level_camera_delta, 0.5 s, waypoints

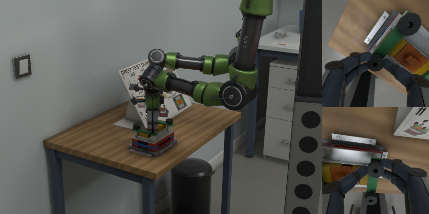R -34 736 1956, 2 100 4, 33 -5 94, 21, tips 0 -21 145, 12 17 146, -12 17 146. L -32 736 1812, 0 100 -5, 1 5 100, 19, tips 0 20 144, 12 -15 145, -12 -18 146. Base. Camera 848, 0 34 94, 100 0 0

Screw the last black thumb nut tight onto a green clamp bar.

R499499501501609502486t500505499i500497499m500497499 L502499499502610500485t500492498i500504499m500506498 B500500500
